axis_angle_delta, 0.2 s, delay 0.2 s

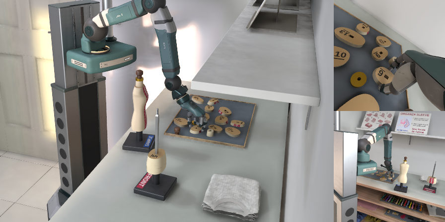R 563 158 22, 0 11 -99, 99 13 1, 29, tips 15 16 124, 15 76 126, 6 44 69. Base. Camera 1542 -1178 861, -60 68 -42, 74 67 3

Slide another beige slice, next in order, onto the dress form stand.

position: 0.0 -0.2 -0.1; rotation: 0.65 -0.05 -0.75 28.6; gripper: 1.4; thumb: 0.0 0.4 0.0; index: 0.1 -0.4 -0.1; middle: 0.0 0.0 0.1
base: 0.0 0.0 0.0
